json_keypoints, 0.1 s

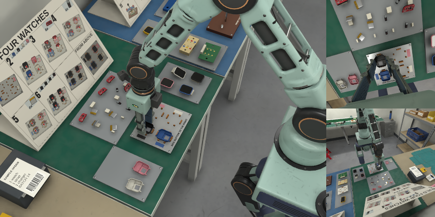R 473 36 41, 0 0 -100, -1 -100 0, 35. Base. Camera 114 636 1114, 26 -51 -82, -90 -44 0
{"arm": {"points": [472.4, 36.4, 161.3, 472.9, 63.9, 41.3, 472.6, 8.9, 41.3]}, "base": [0.0, 0.0, 0.000]}

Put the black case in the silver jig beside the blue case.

{"arm": {"points": [472.5, 36.5, 158.9, 473.1, 62.1, 38.9, 472.8, 11.0, 38.9]}, "base": [-0.2, 0.0, 0.000]}
